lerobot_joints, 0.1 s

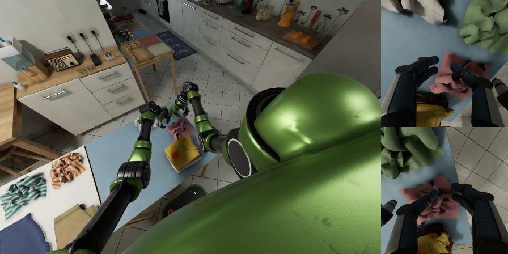R joints 19 24 80 41 -104 95, 600 -323 892, 0 0 -100, -23 -97 0, 24, tips 0 -20 145, 12 21 147, -12 21 147. L joints -33 38 56 29 -65 132, 603 -182 886, 0 0 -100, 24 -97 0, 22, tips 0 20 145, 12 -19 146, -12 -19 146. Torso joints 658. Base. Camera 91 -42 1649, 43 -30 -85, -58 -82 0
{"right_j1.pos": 18.7, "right_j2.pos": 24.1, "right_j3.pos": 79.6, "right_j4.pos": 41.2, "right_j5.pos": -104.1, "right_j6.pos": 94.8, "right_grip.pos": 19, "right_thumb_x.pos": 0.0, "right_thumb_y.pos": -20.4, "right_thumb_z.pos": 145.5, "right_index_x.pos": 11.5, "right_index_y.pos": 20.8, "right_index_z.pos": 146.6, "right_middle_x.pos": -11.5, "right_middle_y.pos": 20.8, "right_middle_z.pos": 146.7, "left_j1.pos": -33.5, "left_j2.pos": 37.7, "left_j3.pos": 56.1, "left_j4.pos": 28.7, "left_j5.pos": -65.0, "left_j6.pos": 132.0, "left_grip.pos": 18, "left_thumb_x.pos": 0.0, "left_thumb_y.pos": 19.9, "left_thumb_z.pos": 144.5, "left_index_x.pos": 11.5, "left_index_y.pos": -19.1, "left_index_z.pos": 145.9, "left_middle_x.pos": -11.5, "left_middle_y.pos": -19.5, "left_middle_z.pos": 145.8, "t1.pos": 657.8, "forward.pos": 0.0, "left.pos": 0.0, "turn_left.pos": 0.0}

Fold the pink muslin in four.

{"right_j1.pos": 18.5, "right_j2.pos": 27.3, "right_j3.pos": 73.1, "right_j4.pos": 40.3, "right_j5.pos": -108.7, "right_j6.pos": 83.4, "right_grip.pos": 16, "right_thumb_x.pos": 0.0, "right_thumb_y.pos": -18.9, "right_thumb_z.pos": 144.8, "right_index_x.pos": 11.5, "right_index_y.pos": 18.6, "right_index_z.pos": 146.3, "right_middle_x.pos": -11.5, "right_middle_y.pos": 19.0, "right_middle_z.pos": 146.5, "left_j1.pos": -33.6, "left_j2.pos": 38.7, "left_j3.pos": 53.6, "left_j4.pos": 30.3, "left_j5.pos": -64.6, "left_j6.pos": 128.8, "left_grip.pos": 16, "left_thumb_x.pos": 0.0, "left_thumb_y.pos": 19.7, "left_thumb_z.pos": 144.5, "left_index_x.pos": 11.5, "left_index_y.pos": -19.4, "left_index_z.pos": 146.1, "left_middle_x.pos": -11.5, "left_middle_y.pos": -19.1, "left_middle_z.pos": 145.7, "t1.pos": 657.8, "forward.pos": 0.1, "left.pos": -0.1, "turn_left.pos": 0.0}
